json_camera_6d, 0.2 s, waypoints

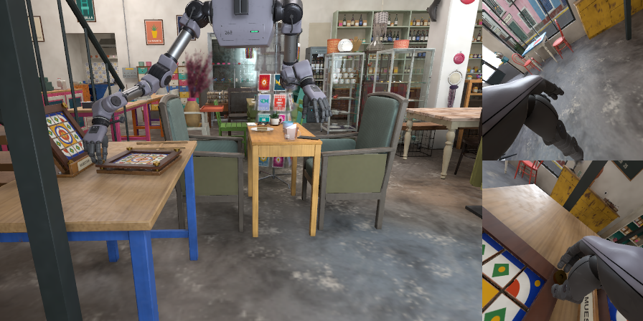R -565 -5 1247, 1 96 27, -4 27 -96, 32, tips 15 23 124, 22 69 126, 5 70 125, -11 40 66, -27 38 59. L 295 -179 1291, 1 96 27, -36 -25 90, 96, tips 15 12 123, 26 -105 124, 5 -106 125, -16 -106 122, -40 -102 103. Base. Camera 1162, -1 -96 -27
{"right": {"position": [-0.565, -0.005, 1.247], "rotation": [0.999, 0.001, -0.036, -0.035, 0.274, -0.961], "gripper": 0.032, "thumb": [0.015, 0.023, 0.124], "index": [0.022, 0.069, 0.126], "middle": [0.005, 0.070, 0.125], "ring": [-0.011, 0.040, 0.066], "little": [-0.027, 0.038, 0.059]}, "left": {"position": [0.295, -0.179, 1.291], "rotation": [-0.932, 0.105, -0.347, -0.363, -0.248, 0.898], "gripper": 0.096, "thumb": [0.015, 0.012, 0.123], "index": [0.026, -0.105, 0.124], "middle": [0.005, -0.106, 0.125], "ring": [-0.016, -0.106, 0.122], "little": [-0.040, -0.102, 0.103]}, "base": [0.000, 0.000, 0.000]}

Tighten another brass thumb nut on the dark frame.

{"right": {"position": [-0.566, -0.003, 1.247], "rotation": [0.999, 0.002, -0.036, -0.035, 0.274, -0.961], "gripper": 0.025, "thumb": [0.015, 0.027, 0.124], "index": [0.021, 0.063, 0.126], "middle": [0.005, 0.065, 0.125], "ring": [-0.011, 0.040, 0.066], "little": [-0.027, 0.038, 0.059]}, "left": {"position": [0.294, -0.179, 1.291], "rotation": [-0.932, 0.105, -0.347, -0.363, -0.249, 0.898], "gripper": 0.096, "thumb": [0.015, 0.012, 0.123], "index": [0.026, -0.105, 0.124], "middle": [0.005, -0.106, 0.125], "ring": [-0.016, -0.106, 0.122], "little": [-0.040, -0.102, 0.103]}, "base": [0.000, 0.000, 0.000]}
